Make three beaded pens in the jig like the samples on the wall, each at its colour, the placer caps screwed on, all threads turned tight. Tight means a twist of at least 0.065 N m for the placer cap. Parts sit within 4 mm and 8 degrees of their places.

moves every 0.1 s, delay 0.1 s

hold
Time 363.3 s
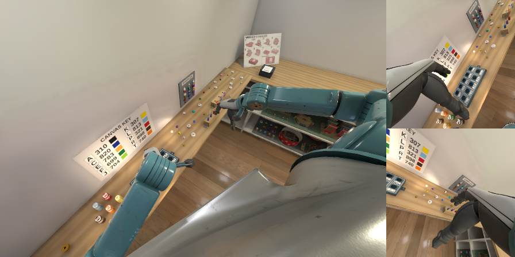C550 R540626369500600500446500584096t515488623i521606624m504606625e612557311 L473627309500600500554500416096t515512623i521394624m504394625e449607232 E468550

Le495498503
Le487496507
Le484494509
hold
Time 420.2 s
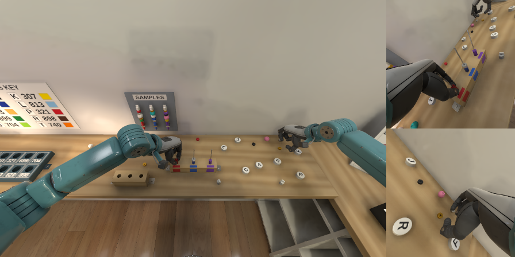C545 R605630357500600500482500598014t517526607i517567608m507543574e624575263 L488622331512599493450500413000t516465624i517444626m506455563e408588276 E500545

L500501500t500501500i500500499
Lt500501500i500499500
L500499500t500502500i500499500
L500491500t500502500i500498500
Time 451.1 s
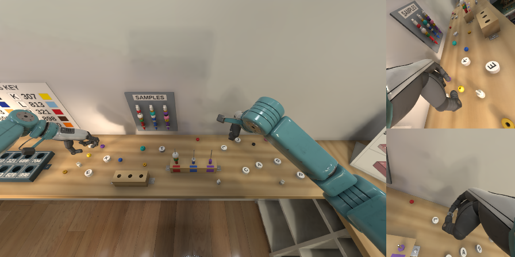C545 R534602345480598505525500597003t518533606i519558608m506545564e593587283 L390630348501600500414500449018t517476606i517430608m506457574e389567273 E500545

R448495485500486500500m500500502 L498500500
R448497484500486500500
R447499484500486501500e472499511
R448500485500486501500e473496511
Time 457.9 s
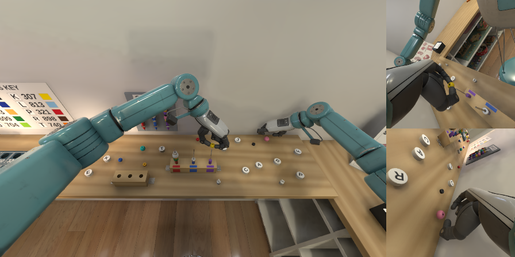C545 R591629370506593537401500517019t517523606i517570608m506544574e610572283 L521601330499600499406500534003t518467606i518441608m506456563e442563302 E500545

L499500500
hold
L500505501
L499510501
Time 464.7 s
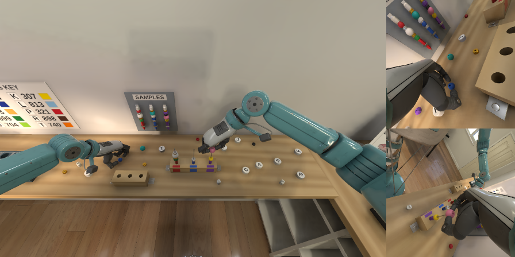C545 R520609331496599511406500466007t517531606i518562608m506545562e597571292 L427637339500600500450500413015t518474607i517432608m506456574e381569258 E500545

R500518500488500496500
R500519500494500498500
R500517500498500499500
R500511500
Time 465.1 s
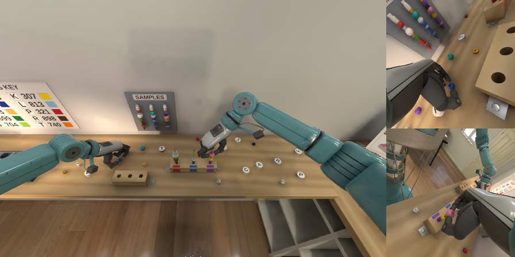C545 R520617331500600500406500465007t517531606i518562608m506545562e592573293 L427637339500600500450500413015t518474607i517432608m506456574e381569258 E500545

hold
hold
hold
Rt500501499i501496498 L500501500t500495500i500505500
Rt500500499i500499500
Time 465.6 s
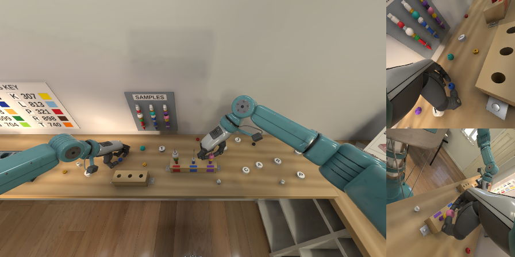C545 R520618331500600500406500465007t517531606i518562608m506545562e592573293 L427637339500600500451500413014t518474607i517432608m506456574e381569258 E500545

Rt500499500i500501500 Li501505500
R500498500t500498500i500502500 Li501505500
R500490500t500497501i500502500 Lt500499500i501505500
R500480500t500497500i500502500 L500499500500501500500t500498500i500505500
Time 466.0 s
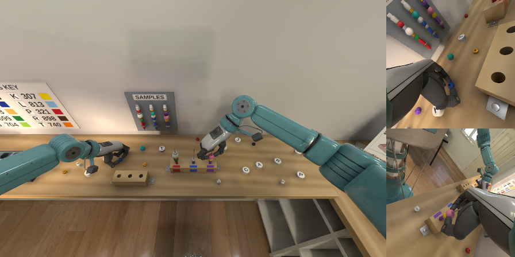C545 R520617331500600500406500465010t517529606i518564608m506545562e592573293 L427638339500600500451500413006t518469607i518439608m506456574e381569258 E500545

R501471500500502500500t499494501i499506500m500499504 L501491500500503500500t500500499i500501499
R502467501500506500500t499496500i499505499m500499506 L503482499500507500500t500499498i500502498m500500499
R508471505500511500500m500501507e513485500 L510475498501512500500t501497497i501504497m500500497
R515481509500515500500m500500506 L519472498500516500500t501495498i501505498
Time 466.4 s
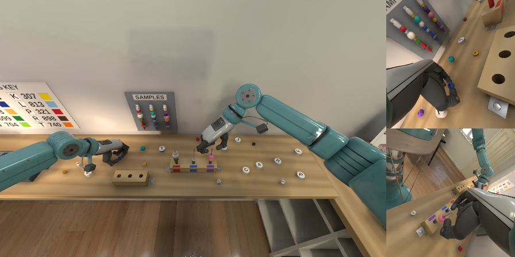C545 R521605331500600500404500471018t517524607i517570608m506544567e595567294 L428632339500600500444500417005t518469606i518441607m506456573e380566259 E500545

R521491512500518500500m500500505 L526473497500519500500m500500497
R524500514500519500500m500499504 L530475496500520500500t500496499i501506498m500500497
R524505514500518500500 L530476496500519500500t500495498m500500497
R524508513500518500500 L531477496500519500500m500500497
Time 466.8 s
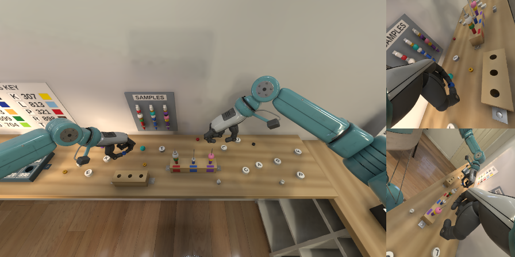C545 R530602337500600500400500497018t517524606i517570607m506543574e603567290 L439621338500600501423500436003t518467606i519441608m506456569e382565264 E500545

R524509514500518500500 L532479496499519500500m500500497
R524510514500518500500 L533480496499519500500
R523511513500518500500 L534482496500519500500i501507497m500500497
R522513512500518500500 L534483496500519500500
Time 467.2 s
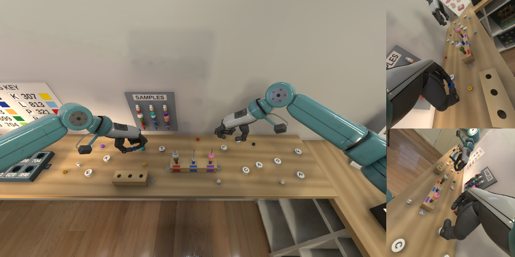C545 R542606343500600500404500528018t517524606i517570607m506543574e610568285 L455611336500600501407500463003t518467606i519441608m506456565e388566273 E500545

R522513513501518500500 L535485496500519500500
R522514513501518500500 L536486496499519500500m500499498e522497525
R522514512500518500500 L536487495499519500500
R522515512500518500500 L536488495500518500500
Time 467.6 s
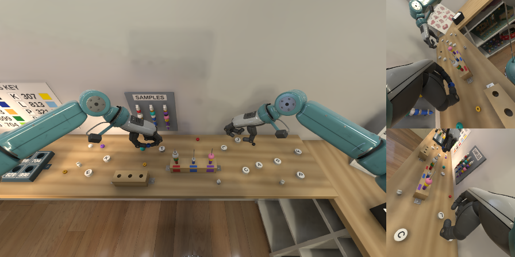C545 R550611348500600500413500550018t517524606i517570607m506543574e614569281 L468605334499600500401499488003t518467606i519441608m506456563e398565284 E500545

R521515513500518500500 L537490495500518499500
R522515513500518500500 L538492495500519499500
R524518514501516500500 L538494496500519500500
R527521515501512500500e502501496 L538495496500519500500
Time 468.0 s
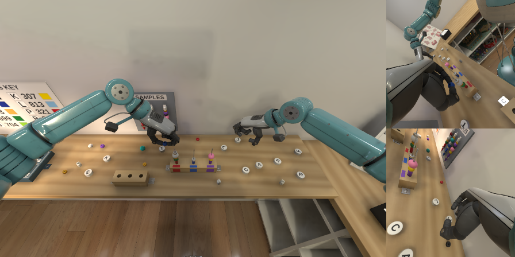C545 R559618354500600500429500571018t517524606i517570607m506543574e616571277 L485601332500600500401500516003t518467606i519441608m506455563e412565293 E500545

R530523517500506499500 L538497495500519500500
R531523518 L537498495500518500500
R525520514 L532500496500515500500
R518513510 L524500497501512500500
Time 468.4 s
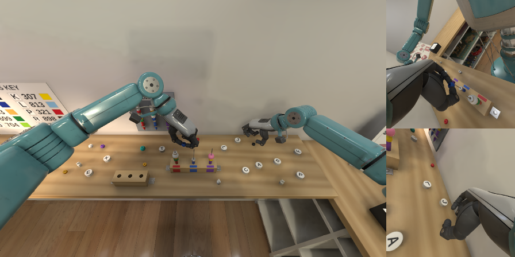C545 R572628361500600499435501576018t516524606i517570607m506543574e614572278 L501601331500600500409500542003t518467606i519441608m506455563e428563300 E500545

R509506505 L513500498500507500500
R502502502 L504500499500502500500
L500500500
hold
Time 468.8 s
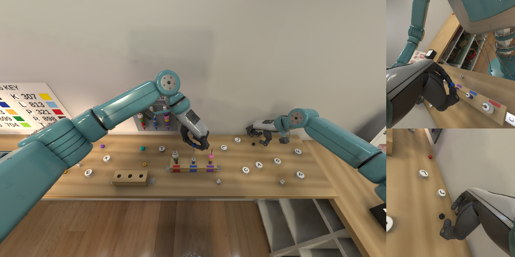C545 R575631363500600500435501576018t516524606i517570607m506543574e613573279 L506601330500600500413500550003t518467606i519441608m506455563e433563301 E500545

hold
Lt499496498i501507496
L499502501
L499507501
